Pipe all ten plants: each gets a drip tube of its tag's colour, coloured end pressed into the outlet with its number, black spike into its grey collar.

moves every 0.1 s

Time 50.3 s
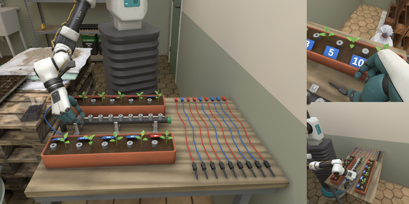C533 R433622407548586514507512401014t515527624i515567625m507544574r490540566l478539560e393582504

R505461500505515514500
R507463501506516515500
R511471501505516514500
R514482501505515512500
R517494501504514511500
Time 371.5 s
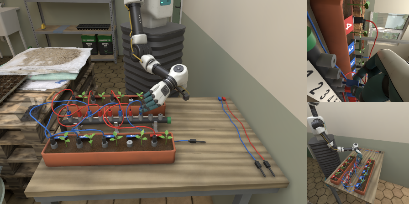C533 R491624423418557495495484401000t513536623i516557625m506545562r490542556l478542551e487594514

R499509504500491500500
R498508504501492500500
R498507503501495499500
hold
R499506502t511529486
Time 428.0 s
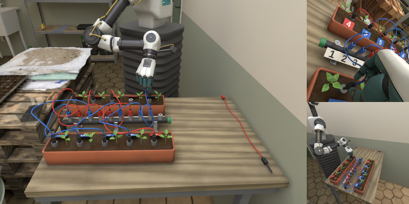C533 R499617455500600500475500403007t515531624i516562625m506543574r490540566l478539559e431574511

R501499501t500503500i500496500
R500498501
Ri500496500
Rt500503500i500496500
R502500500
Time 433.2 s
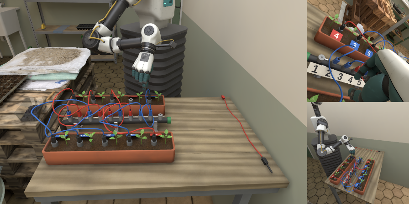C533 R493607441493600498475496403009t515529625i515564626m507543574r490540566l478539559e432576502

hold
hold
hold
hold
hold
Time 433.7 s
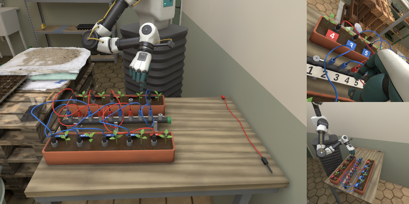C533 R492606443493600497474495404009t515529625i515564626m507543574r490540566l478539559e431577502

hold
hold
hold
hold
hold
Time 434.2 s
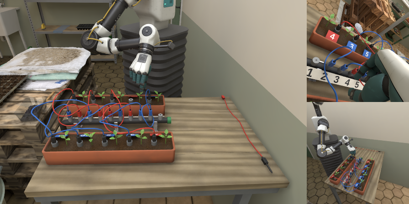C533 R492607441493600497474495404009t515529625i515564626m507543574r490540566l478539559e431576501

R507499502501498499500
R513500502503496499500
R524500504506492497500
R534500507509488496500
R542499511510483494500
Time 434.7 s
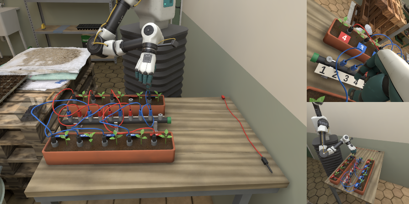C533 R500607443497600504484504401009t515529625i515564626m507543574r490540566l478539559e439584503

R547500514511480492500
R549500516509478490500
R549500517508477489500
R547501518506477488500
R547502519505477487500
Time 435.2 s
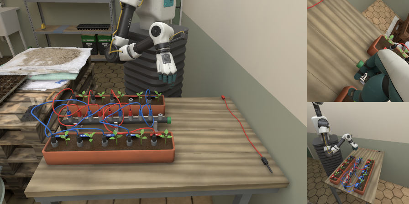C533 R524607451508597521525519405009t515529625i515564626m507543574r490540566l478539559e458594508

R547506519505477487500
R547509518505477488500
R547512516505478489500
R548514516506478489500
R548516516506478490500
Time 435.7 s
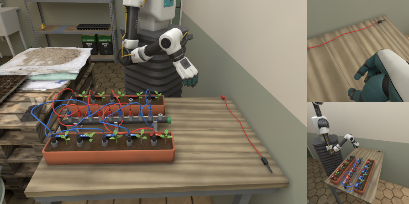C533 R548612461516592536564518425009t515529625i515564626m507543574r490540566l478539559e474599514

R547516516506479490500
R547515516505479490500
R547515516505479490500
R547515517505479490500
R547515517505479490500
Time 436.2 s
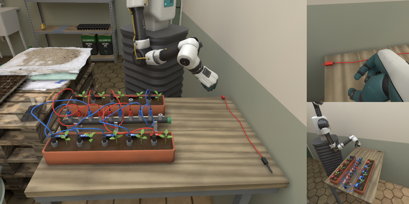C533 R573621470515585551590510457009t515529625i515564626m507543574r490540566l478539559e493598513

R547514516504480490500
R546514516503481491500
R543515516503482491500
R538516516502484491500
R529518513502488493500
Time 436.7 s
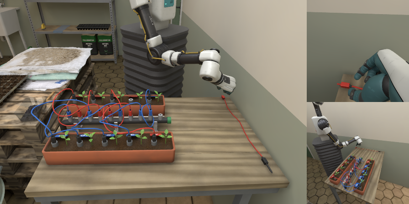C533 R595629479510579561599496490009t515529625i515564626m507543574r490540566l478539559e512593508

R519520510501492495500
R509521506500496498500
R503519503
R500514502500500500500
R500508501
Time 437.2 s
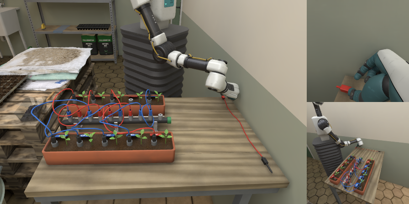C533 R601639481508578562600492498009t515529625i515564626m507543574r490540566l478539559e518590505

R500503501
hold
hold
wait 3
R499498501
R498498501
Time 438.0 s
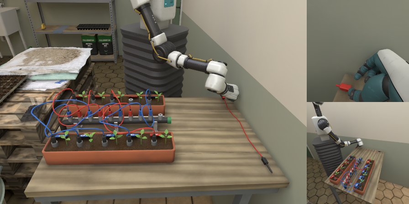C533 R600640481508578562600492498009t515529625i515564626m507543574r490540566l478539559e518590505

R498498501
hold
hold
R500501503500499500500
R501504505501499499500
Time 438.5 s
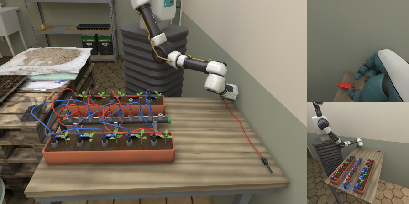C533 R600640482507578563600492498009t515529625i515564626m507543574r490540566l478539559e517590505

R502508508503498499500
R501511510503497500500
R501511510502498500500
R501509510501499500500
R501505507
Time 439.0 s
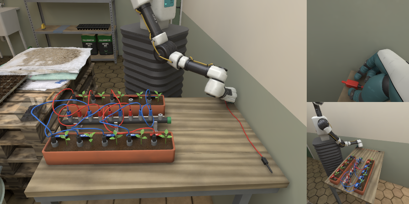C533 R601646486506575566600491501009t515529625i515564626m507543574r490540566l478539559e519589504

R501503505
R500501503
Rt499500500
Rt498500500
hold
Rt498505500i501494500
hold
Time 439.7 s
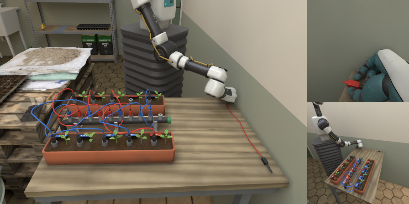C533 R601646487506575566600491501006t517532625i515561626m507543574r490540566l478539559e519589505

Rt499505500i501494500
Rt499506500i501494500
Rt499508497i501492497
Rt500520492i503480491m500500498r500500497l501500498
Rt502531485i506470484m500500497
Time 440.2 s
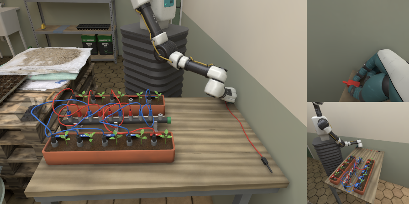C533 R601646487506575566600491501000t517535624i516557625m507543573r490540565l479539558e519589505

Rt502533484i506469483m500500497r500500497l501500497
Rt502530487i506472486m500500497r500500497
Rt500522492i504479491m500500497r500500497l501500498
Rt499515495i502485494m500500497r500500497l500500498
R500498501t500517494i503483493m500500497r500500497l500500498
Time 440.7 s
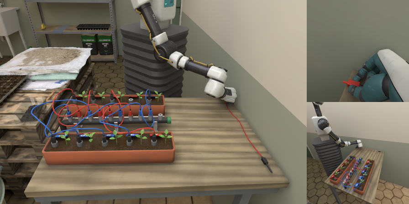C533 R601646487506575566600491501000t517535624i516557625m507544568r490540560l479539555e519589505

R500496501t500520492i504480491m500500497l500500498
R500491501t500519493i503481492m500500497r500501497l500501498
R500485501t500515495i502485494m500500497l500501498
R500477501t502515495m500500497l500501498
R500470501501500500500m500501498r499501499
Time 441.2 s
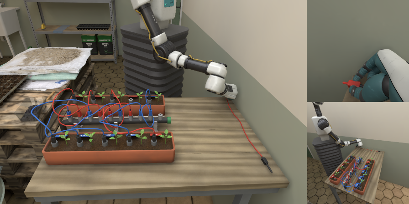C533 R601640487506575566600491501001t515535624i516557625m507544564r491541557l479541552e518590506

R499464500502501499500l500501499
R497460499503503500500
R495456498505504500500r500501499
R494451496505505501500t503519493i504482493
R491448495504506502500t503522491i504479491r500502499
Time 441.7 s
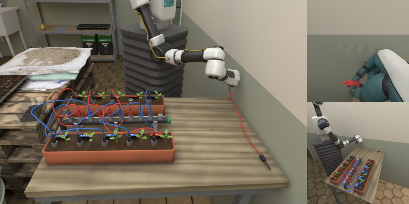C533 R599618485510571570599492494001t516535624i519557626m507545563r490542556l478541551e515592508

R489447495502507503500t504525489i504475488
R486448495498507503500t504528488i502472486
R483449495495508504500t505531485i506470484
R477451496493509504500t505532484i506469483
R472454495491511504500
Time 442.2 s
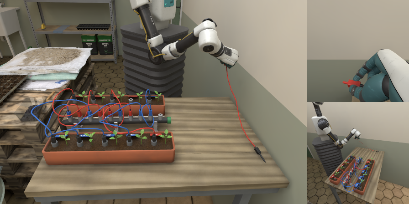C533 R589592481516576563598497479000t516536624i516557625m507545563r490543556l478542551e512593509

R468460493489513503500
R465465490487515503500
R465474484485517503500
R465482478484519504500
R467492473484520506500
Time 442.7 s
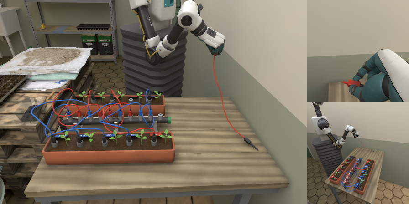C533 R572579472527590535587493451000t516536624i516557625m507545563r490543556l478542551e509595512

R467500468484520510500
R466506466485520513500
R465508466485519515500
R464508468486518517500
R465507470487517519500
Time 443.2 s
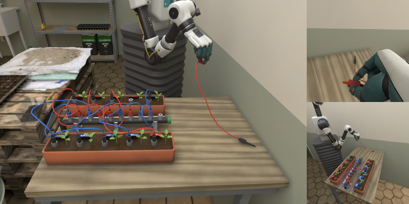C533 R553582453512599504567495426000t516536624i516557625m507545563r490543556l478542551e507596513

R467506471489517520500
R469506471491517521500
R471506470492517523500t506531485
R473506470493516524500
R474507470494516524500
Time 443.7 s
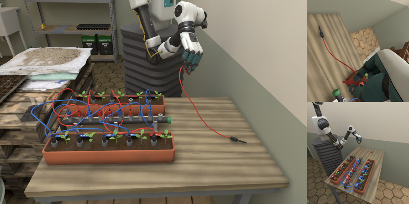C533 R536586438474596492542504409000t517536624i516557625m507545563r490543556l478542551e509594509

R475509470495516524500
R474514471496517524500
R474519473496518522500
R474527478496518521500
R475533485496517520500
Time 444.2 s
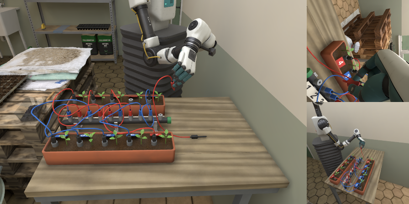C533 R521596424438578501509508401000t519536624i516557625m507545563r490543556l478542551e506593500

R477540493495515518500
R480543498494514515500t501524490i505475488m500501499
R486542502494511512500t500516494i503483493r500500499l500501499
R490539504495508509500t500514495i503485494
R495531504497505505500
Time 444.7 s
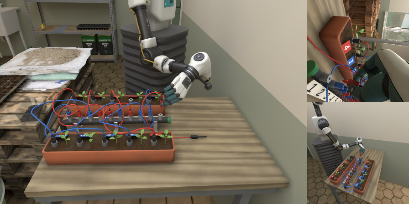C533 R513617424423563509487498401001t518535624i517557625m507546562r490543555l478542550e502595502

R497522503499503503500
R499513502
R500506501
R501501501
hold
hold
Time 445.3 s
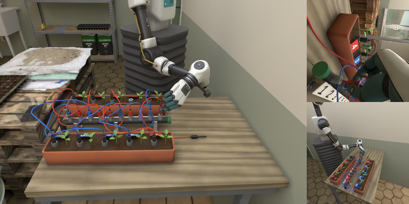C533 R512622424422561510486498401002t518535624i517557625m507546562r490543555l478542550e502595503

hold
R500499500502500499500
R500500499504500499500
R500502499
R500503501502500500500
R501502501
